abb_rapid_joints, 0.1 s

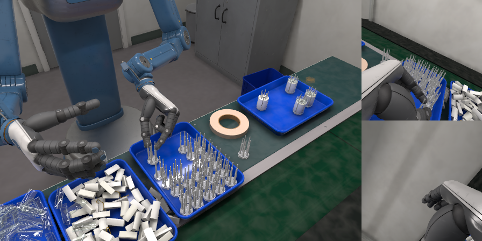R joints 9 14 9 103 86 -41 29, 784 -242 314, 34 93 12, 94 -35 7, 136, tips 21 -15 175, 30 148 177, 6 149 178, -18 150 173, -40 147 146. L joints 15 16 -49 110 -25 -64 119, 703 -60 81, 53 -61 -58, -76 -65 0, 3, tips 22 -48 176, 23 -80 178, 9 -64 89, -15 -61 79, -32 -60 72. Torso joints 405. Camera 1256 -335 725, -62 42 -67, 56 83 0
T_ROB_R: MoveAbsJ [9.4,14.0,9.3,103.1,86.4,-40.6,29.1], vmax, fine, tool0;
T_ROB_R: g_MoveTo 136.3;
T_ROB_R: Set_thumb [21.2,-15.5,175.3];
T_ROB_R: Set_index [29.9,148.4,177.0];
T_ROB_R: Set_middle [5.6,149.1,178.0];
T_ROB_R: Set_ring [-17.8,149.7,172.7];
T_ROB_R: Set_little [-39.9,147.0,145.9];
T_ROB_L: MoveAbsJ [14.6,15.6,-49.0,109.9,-25.0,-63.9,118.7], vmax, fine, tool0;
T_ROB_L: g_MoveTo 2.6;
T_ROB_L: Set_thumb [21.8,-48.0,176.2];
T_ROB_L: Set_index [23.2,-79.8,178.4];
T_ROB_L: Set_middle [9.4,-64.2,88.9];
T_ROB_L: Set_ring [-14.6,-60.9,79.1];
T_ROB_L: Set_little [-31.6,-59.8,72.2];
Set_torso [405.1];

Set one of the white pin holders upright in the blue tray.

T_ROB_L: MoveAbsJ [14.2,15.5,-49.0,109.1,-25.3,-63.1,119.0], vmax, fine, tool0;
T_ROB_L: g_MoveTo 0.0;
T_ROB_L: Set_thumb [22.5,-58.3,173.0];
T_ROB_L: Set_index [24.2,-69.0,174.0];
T_ROB_L: Set_middle [9.4,-64.0,89.4];
T_ROB_L: Set_ring [-14.6,-61.0,79.1];
T_ROB_L: Set_little [-31.0,-59.8,72.2];
